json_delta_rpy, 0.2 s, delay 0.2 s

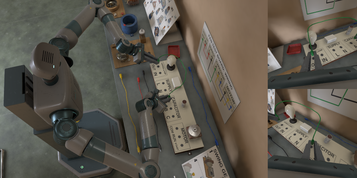R 623 -51 102, 62 36 -69, 50 -86 0, 14. L 618 220 104, 74 -20 -64, -25 -97 1, 14. Base. Camera 405 -684 1555, 2 45 -89, 98 -20 -8

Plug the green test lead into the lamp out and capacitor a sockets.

{"right": {"grip": 0.00}, "left": {"position": {"x": 0.7, "y": 0.2, "z": -0.9}, "grip": 0.00}}
